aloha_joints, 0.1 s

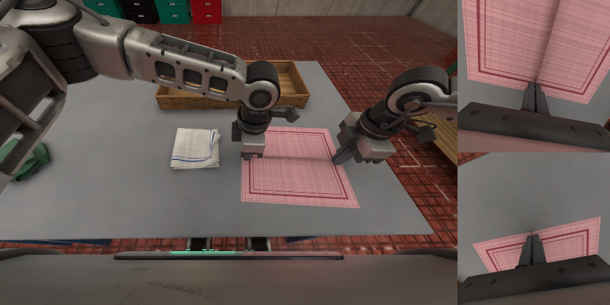R joints 114 75 -126 128 -93 76 -35, 329 -299 813, 0 0 -100, -100 6 0, 2. L joints 95 5 -103 101 93 -77 2, 343 -52 813, 0 0 -100, -100 5 0, 2. Torso joints 309. Base. Head 0 56. Camera 110 0 1170, 56 0 -83, 0 -100 0
[1.663, 0.092, -1.794, 1.765, 1.619, -1.340, 0.041, 0.01, 1.995, 1.308, -2.200, 2.236, -1.624, 1.334, -0.613, 0.02, 0.309, 0.000, 0.000, 0.000, 0.000, 0.977]

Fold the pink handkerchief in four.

[1.659, 0.091, -1.799, 1.763, 1.615, -1.336, 0.040, 0.00, 1.991, 1.306, -2.202, 2.235, -1.626, 1.328, -0.611, 0.02, 0.308, 0.000, 0.000, 0.000, 0.000, 0.975]
